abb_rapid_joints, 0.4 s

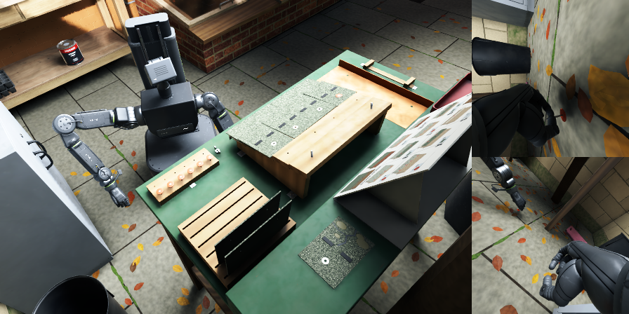R joints -28 120 -19 127 -16 -7 110, 382 -332 258, 0 0 -100, 87 50 0, 5, tips 14 27 91, 15 52 92, 5 36 62, -9 34 55, -18 33 50. L joints 33 24 -66 63 17 -14 -23, 586 116 37, 61 22 -76, -34 94 0, 0, tips 15 -32 91, 16 -43 92, 5 -36 58, -8 -34 52, -17 -33 47. Torso joints 100. Base. Camera 1391 137 1625, -64 9 -76, 22 97 -8
T_ROB_R: MoveAbsJ [-28.0,120.1,-18.9,126.6,-15.7,-7.4,109.9], vmax, fine, tool0;
T_ROB_R: g_MoveTo 5.1;
T_ROB_R: Set_thumb [14.4,26.6,90.8];
T_ROB_R: Set_index [15.3,52.2,91.7];
T_ROB_R: Set_middle [5.3,36.4,62.5];
T_ROB_R: Set_ring [-8.8,33.9,55.4];
T_ROB_R: Set_little [-17.8,33.0,50.3];
T_ROB_L: MoveAbsJ [33.3,24.0,-65.6,62.6,17.4,-14.3,-22.8], vmax, fine, tool0;
T_ROB_L: g_MoveTo 0.0;
T_ROB_L: Set_thumb [14.7,-32.3,90.6];
T_ROB_L: Set_index [15.9,-43.4,92.1];
T_ROB_L: Set_middle [5.0,-36.5,58.3];
T_ROB_L: Set_ring [-8.1,-33.8,52.4];
T_ROB_L: Set_little [-17.3,-33.0,47.3];
Set_torso [99.9];
Set_base [0.0,0.0,0.0];

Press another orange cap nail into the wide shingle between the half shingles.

T_ROB_R: g_MoveTo 4.9;
T_ROB_R: Set_thumb [14.5,26.7,90.8];
T_ROB_R: Set_middle [5.3,36.5,62.6];
T_ROB_R: Set_ring [-8.9,34.0,55.5];
T_ROB_R: Set_little [-17.5,33.0,50.3];
T_ROB_L: MoveAbsJ [34.6,29.5,-64.9,75.5,19.2,-22.8,-21.8], vmax, fine, tool0;
T_ROB_L: g_MoveTo 0.3;
T_ROB_L: Set_thumb [14.7,-35.3,89.6];
T_ROB_L: Set_index [16.8,-40.4,90.0];
T_ROB_L: Set_middle [5.0,-36.5,56.3];
T_ROB_L: Set_ring [-8.1,-34.8,50.8];
T_ROB_L: Set_little [-17.4,-34.0,45.9];
Set_base [0.0,0.1,0.0];
